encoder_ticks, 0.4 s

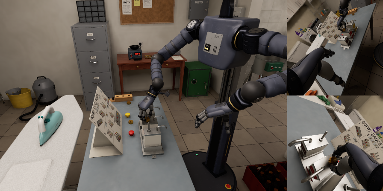R joints 45 25 -79 92 18 -60 61, 529 -35 152, 0 1 -100, 96 27 0, 26, tips 14 26 124, 24 66 126, 6 67 125, -10 42 56, -22 42 51. L joints 74 91 -91 109 114 -46 -51, 419 380 327, 0 0 -100, -57 82 0, 96, tips 15 12 123, 21 -106 124, 4 -106 125, -13 -107 122, -28 -104 102. Torso joints 935. Base. Camera 934 839 807, -36 -81 -46, -91 41 -2
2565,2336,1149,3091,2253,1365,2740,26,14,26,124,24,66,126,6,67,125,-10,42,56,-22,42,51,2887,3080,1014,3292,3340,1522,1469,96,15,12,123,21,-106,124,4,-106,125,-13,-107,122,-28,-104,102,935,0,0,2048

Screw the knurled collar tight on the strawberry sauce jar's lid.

2499,2154,1252,2976,2090,981,3143,11,17,48,117,22,55,122,6,55,121,-11,42,56,-21,41,51,2887,3080,1014,3292,3340,1522,1469,96,15,12,123,21,-106,124,4,-106,125,-13,-107,122,-28,-104,102,935,0,0,2048
